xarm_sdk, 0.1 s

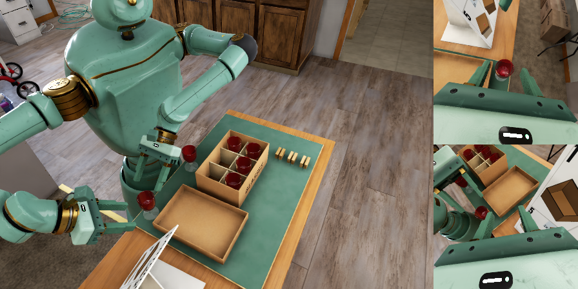R 461 -349 187, 26 71 -65, 94 -34 0, 53. L 386 -232 140, 13 -74 -66, -99 -17 -1, 66. Base. Camera 868 -468 759, -48 53 -70, 77 64 -4
right.set_servo_cartesian([460.9, -348.7, 186.6, 179.9, -49.3, 69.9])
right.set_gripper_position(408)
left.set_servo_cartesian([386.4, -232.2, 140.1, -179.3, -48.8, -80.7])
left.set_gripper_position(506)
base.move(0.0, 0.0, 0.0)

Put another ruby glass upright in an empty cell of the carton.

left.set_servo_cartesian([387.7, -236.0, 133.9, -179.9, -48.8, -80.2])
